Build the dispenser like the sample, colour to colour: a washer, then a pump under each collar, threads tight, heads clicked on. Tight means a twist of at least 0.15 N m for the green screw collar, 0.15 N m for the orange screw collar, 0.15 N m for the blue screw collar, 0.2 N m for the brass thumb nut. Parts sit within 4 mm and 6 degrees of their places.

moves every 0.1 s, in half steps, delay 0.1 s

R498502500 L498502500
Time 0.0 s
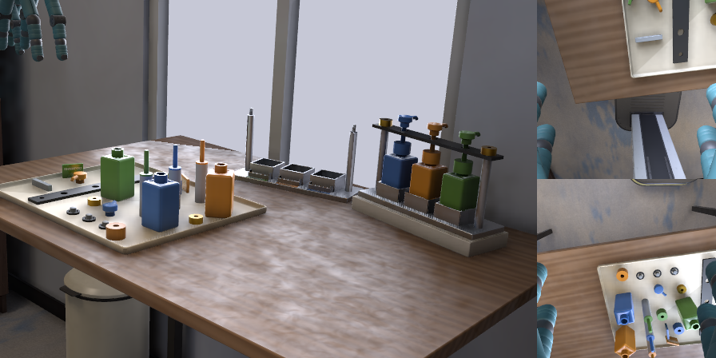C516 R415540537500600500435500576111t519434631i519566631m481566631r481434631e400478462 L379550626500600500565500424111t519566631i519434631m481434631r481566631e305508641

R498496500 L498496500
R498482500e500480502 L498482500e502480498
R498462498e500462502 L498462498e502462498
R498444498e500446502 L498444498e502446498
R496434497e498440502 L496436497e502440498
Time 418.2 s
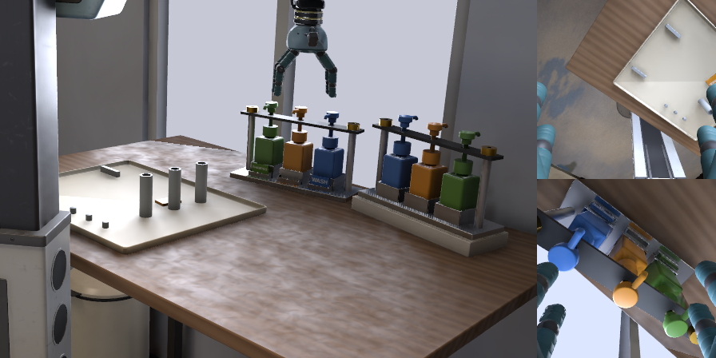C516 R523568650502600501400502502092t519446631i519555632m481555631r481445632e528495576 L384511648500600500600500492111t519566631i519434631m481434631r481566631e320468606

R454498562509622495500t500511500i500489500m500489500r500511500
R454502562511624496500t500511500i500489500m500489500r500510500
R454508560511620496500t500511500i500489500m500489500r500510500
R460516550511602498500t500511500i500489500m500489500r500510500
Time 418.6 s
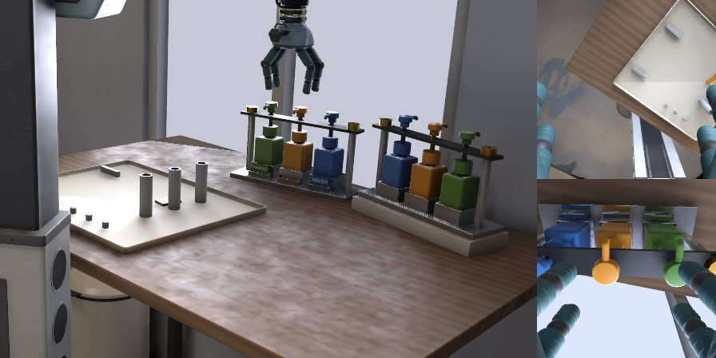C516 R516568660506600503422503563067t519459631i519543632m481543631r481456632e521496585 L384511648500600500600500492111t519566631i519434631m481434631r481566631e320468606

R470522538509578497500t500512500i500489500m500489500r500511500
R480520521507548497500t500505500i500489500m500489500r500511500
R491512509504524499500t500505500i500495500m500495500r500505500
Ri500495499m500495499r500506499
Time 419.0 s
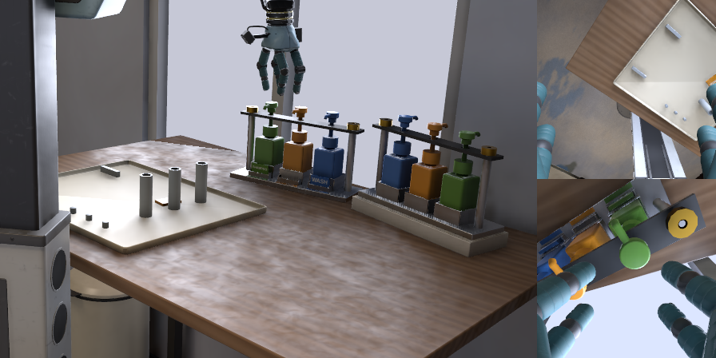C516 R512571666509600503454501589043t519470631i519530632m481530632r481468632e516498590 L383511648500600500600500492111t519566631i519434631m481434631r481566631e320468606

Rt500504499i500494499m500495499r500506499
Rt500510497i500485496m500485496r500515496
Rt500500499i500499500m500499500r500501500
R496502499498488500500t500497501i500503501m500503501
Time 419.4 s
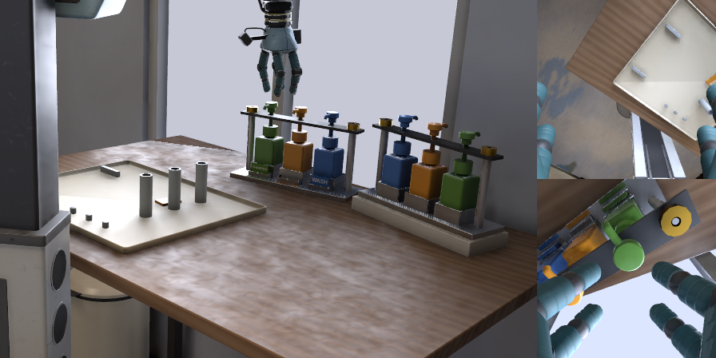C516 R511571666508600504456500590027t519478630i519521630m481521630r481478630e516498590 L384511648500600500600500492111t519566631i519434631m481434631r481566631e320468606

R494502501496466497500
R489502502494434497500e488494512
R485502504492404497500i500502500r500499500
R481504505490382496500
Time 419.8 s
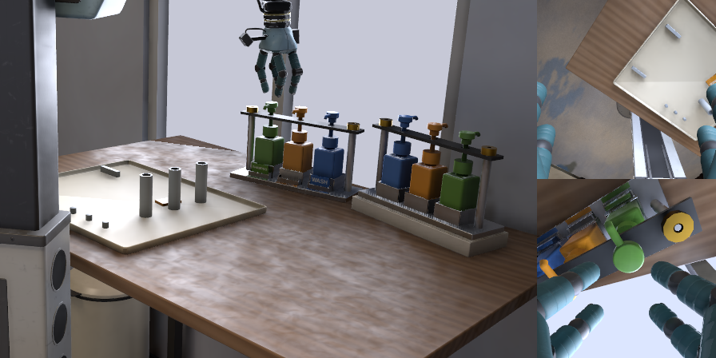C516 R511571667509600504439502579037t519473631i519526631m481527631r481473631e515497591 L384511648500600500600500492111t519566631i519434631m481434631r481566631e320468606

R481506507489372494500
R479506507489368494500
R479504507487370494500
R483512505489388494500
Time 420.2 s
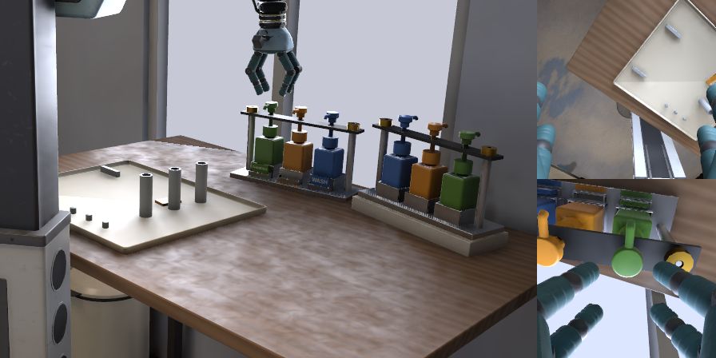C516 R508572669508600504403507522038t519473631i519527631m481527631r481473631e513498593 L384511648500600500600500492111t519566631i519434631m481434631r481566631e320467606

R489526504492420497500
R496536501496452497500
R500538500
R500530498
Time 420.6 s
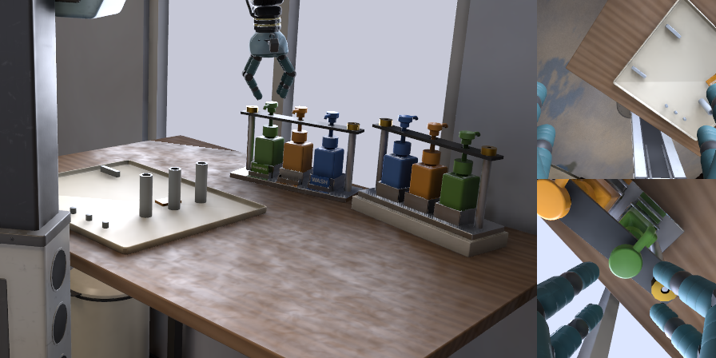C516 R506576670509600503403509478038t519473631i519527631m481527631r481473631e511500594 L383511648500600500600500492111t519566631i519434631m481434631r481566631e320467606

hold
hold
hold
hold
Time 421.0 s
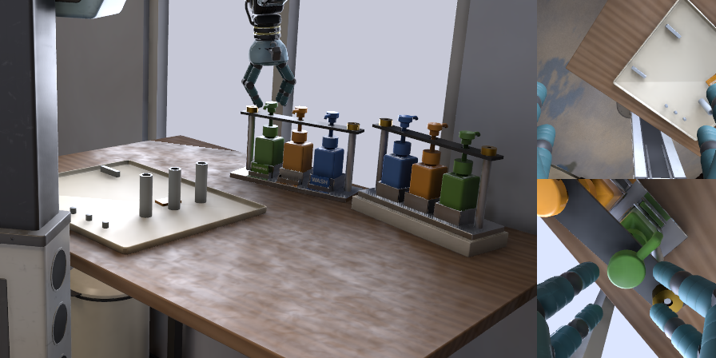C516 R506579670509600503403510476038t519473631i519527631m481527631r481473631e510501595 L384511648500600500600500492111t519566631i519434631m481434631r481566631e320467606

Rt500505500i500495500m500495500r500505500
hold
Rt500506500i500495500m500494500r500505500
R499502496t500506500i500495500m500494500r500505500
Rt500506500i500495500m500495500r500505500
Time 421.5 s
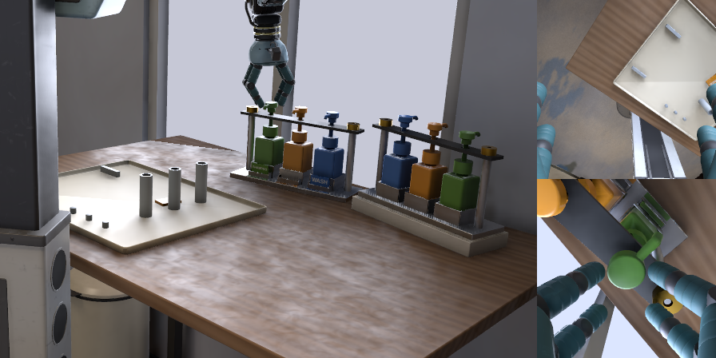C516 R506579670509600503403510476027t519479631i519522631m481522631r481478631e510501595 L384511648500600500600500492111t519566631i519434631m481434631r481566631e320467606

Rt500506500i500495500m500495500r500505500
Rt500500499i500500499m500495500r500505500
Rm500495500r500505500
Ri500500499m500495499r500505500
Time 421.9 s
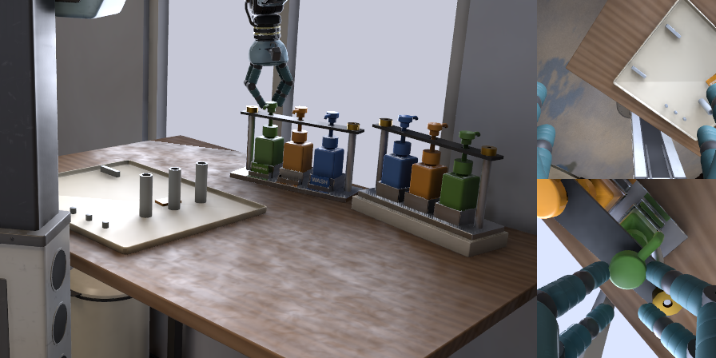C516 R506579669509600503403510476024t519481631i519521631m481516631r481483631e510501595 L384511648500600500600500492111t519566631i519434631m481434631r481566631e320467606

Rm500495500r500505500
Ri500501500m500495500r500505500
Rt500499500m500496500r500505500
Rm500495500r500505500
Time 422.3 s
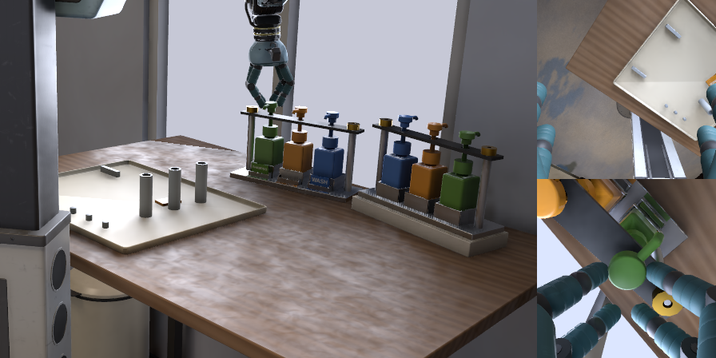C516 R506579669509600503403510476025t519480631i519522631m481510631r481489631e510501595 L384511648500600500600500492111t519566631i519434631m481434631r481566631e320467606

Rm500495500r500505500
Rr500505500
Rt500509498i500486496m500487494r500513494
Rt500504500i500496500m500497499r500503499
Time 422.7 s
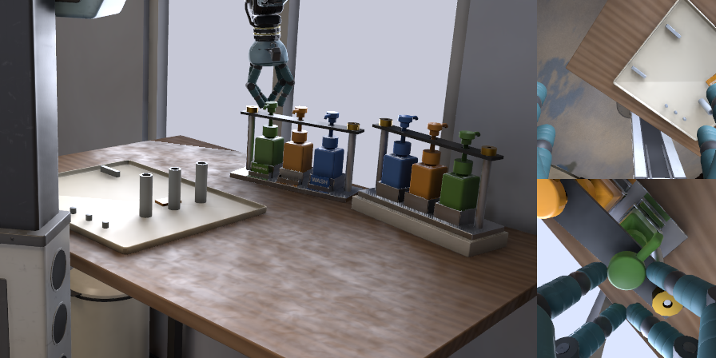C516 R506579669509600503403510476026t519479631i519522631m481507632r481493631e510501595 L384511648500600500600500492111t519566631i519434631m481434631r481566631e320467606

Rt500501500i500499500m500496498r500504498
Rt500510496i500484494m500482490r500518490
Rt500520491i500470485m500469479r500531480
R500500498t500524488i500464480m500464473r500536473
R500500498499500504500
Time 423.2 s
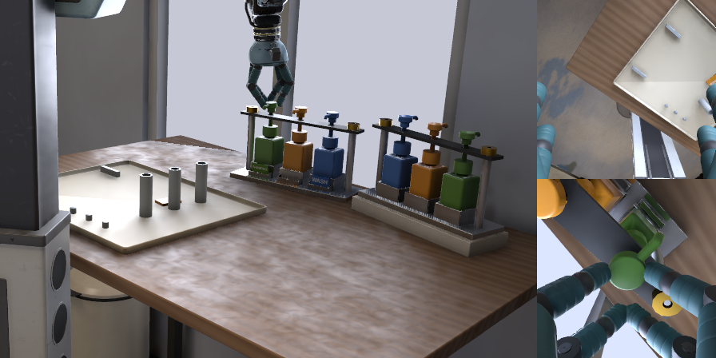C516 R506579670509600503403510476020t519483630i519519630m481505631r481495630e510501595 L384511648500600500600500492111t519566631i519434631m481434631r481566631e320467606

R500500498497502508500i500464480
R502500498496504510500
R502502498496506510500
R502502498496504510500
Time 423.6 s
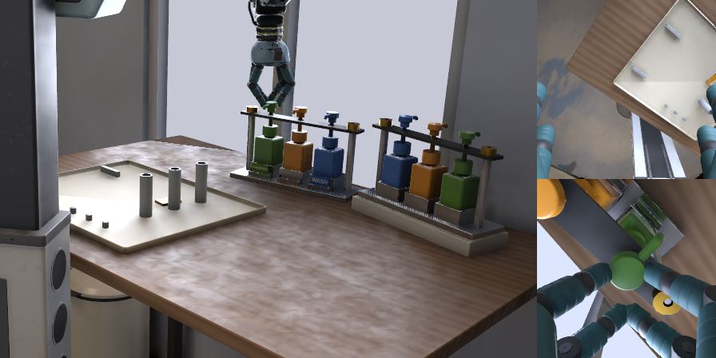C516 R507579670505600502403505477019t519483629i519519630m481505631r481495630e509502595 L384511648500600500600500492111t519566631i519434631m481434631r481566631e320467606

R500502498498504510500
R501502496499502508500
hold
hold
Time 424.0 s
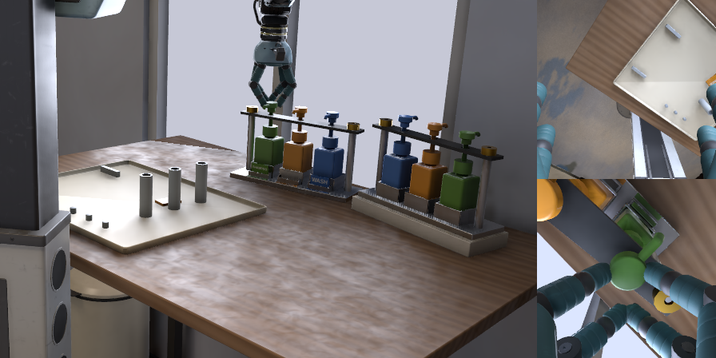C516 R507579670500600500402501479019t519483629i519519630m481505631r481495630e508503595 L384511648500600500600500492111t519566631i519434631m481434631r481566631e320467606

hold
Rt500517493i500471486m500472481r500528481
Rt500506498i500490497m500490495r500510495
Rt500499500i500501500m500501500r500499500
Rt500497500i500503500m500503500r500497500
Rt500495500i500505500m500505500r500495500
Rt500485501i500514500m500521500r500479500
R498500498t500486501i500512500r500479500
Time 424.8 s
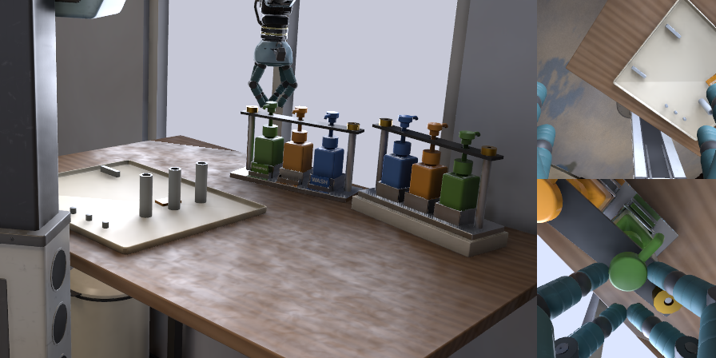C516 R507579670500600500402500479029t519478630i519524631m481510631r481491631e508503595 L384511648500600500600500492111t519566631i519434631m481434631r481566631e320468606

Rt500493501i500505500m500516500
Rt500502500i500498500
hold
R499496496t500502500
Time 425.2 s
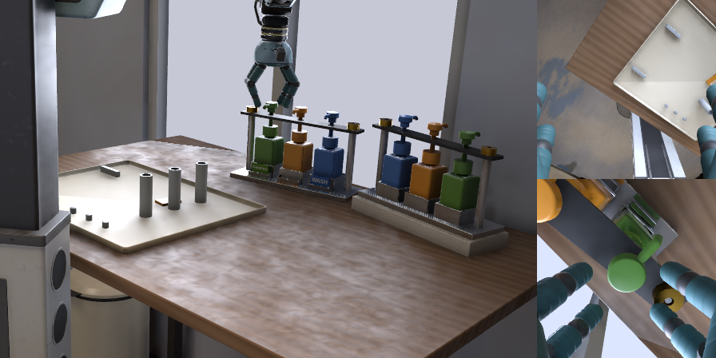C516 R507579670500600500402500479045t519470631i519531631m481528631r481472631e508503595 L384511648500600500600500492111t519566631i519434631m481434631r481566631e320467606

R501478494
R508458487
R529448458
R554450426500498500500
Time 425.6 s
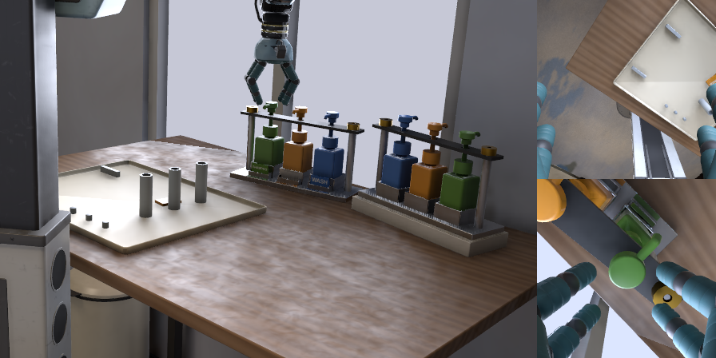C516 R507575669500600501402500479042t519471631i519529631m481528631r481471631e512500593 L384511648500600500600500492111t519566631i519434631m481434631r481566631e320467606

R577462397500496500500
R587474384
R577486395498496502500
R560494416498496502500
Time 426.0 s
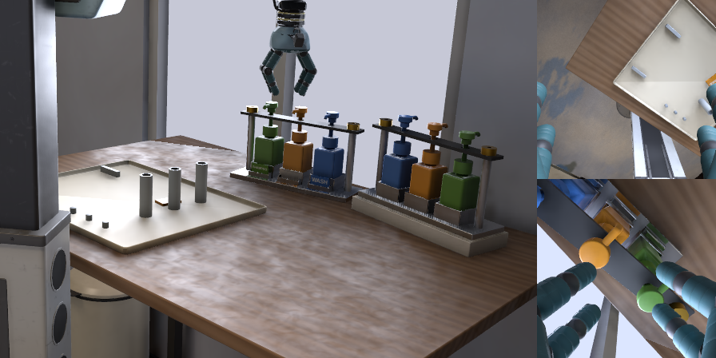C516 R519569654501600501403501477042t519471631i519529631m481529631r481471631e527496577 L384510648500600500600500492111t519566631i519434631m481434631r481566631e320468606

R536498449
R517500472
hold
hold
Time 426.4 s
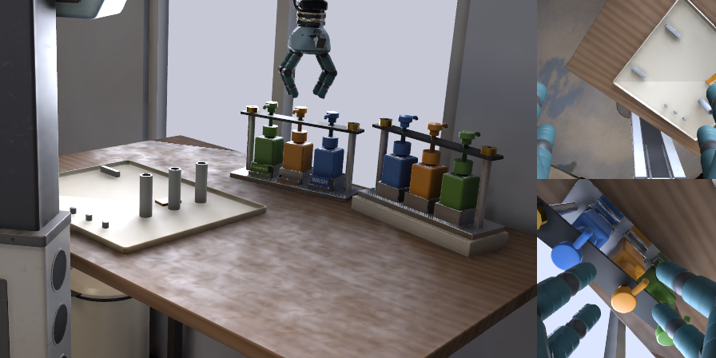C516 R525569646500600501403500476042t519471631i519529631m481529631r481471631e531495571 L384511648500600500600500492111t519566631i519434631m481434631r481566631e320468606

hold
hold
R498500498t500498501i500502501m500502500r500498501
Rt500489503i500511503m500511502r500489503
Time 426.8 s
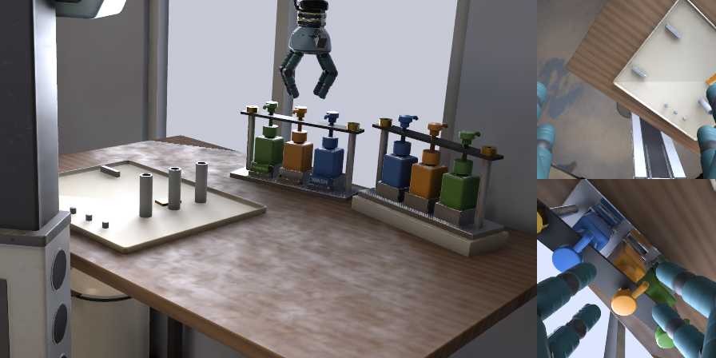C516 R525569646500600500403500476043t519470631i519530631m481529631r481471631e531495571 L384511648500600500600500492111t519566631i519434631m481434631r481566631e320468606

Rt500477503i500524503m500524503r500476503
Rt500471500i500531500m500532500r500468500
Rt500474497i500527497m500528497r500473497
Ri500517497
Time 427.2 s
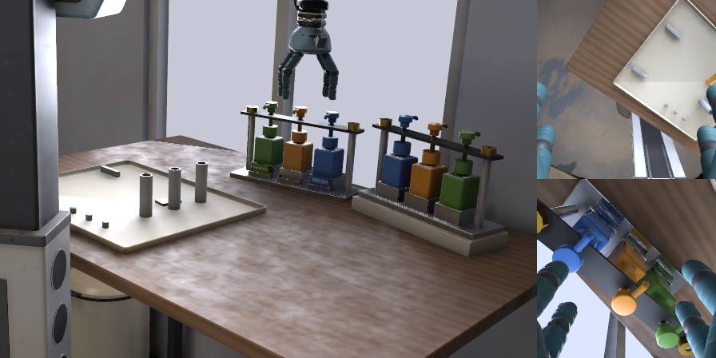C516 R525569646500600500403500476101t519441633i519558633m481558633r481442633e531495571 L384511648500600500600500492111t519566631i519434631m481434631r481566631e320468606

Rm500508498r500492498
hold
hold
R480504489500470500500t500513500i500488500m500488500r500512500
R457510477500438500500r500512500
